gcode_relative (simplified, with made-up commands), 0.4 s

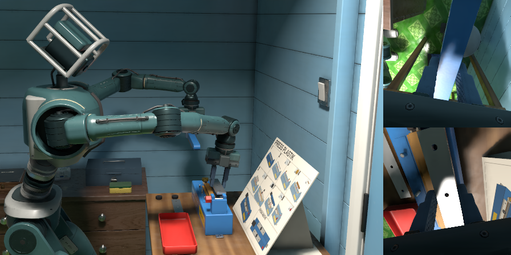R 553 -65 907, -14 5 -99, 99 -1 -14, 31. L 519 406 972, 0 -1 -100, 100 -1 0, 25. Base. Camera 230 -1763 1477, 13 97 -21, 99 -13 2

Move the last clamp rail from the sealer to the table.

T1 G91 G1 X-27.2 Y5.7 Z33.7 A0.0 B0.0 C0.0 S21.2
T2 G91 G1 X0.0 Y0.0 Z0.0 A0.0 B0.0 C0.0 S0.1
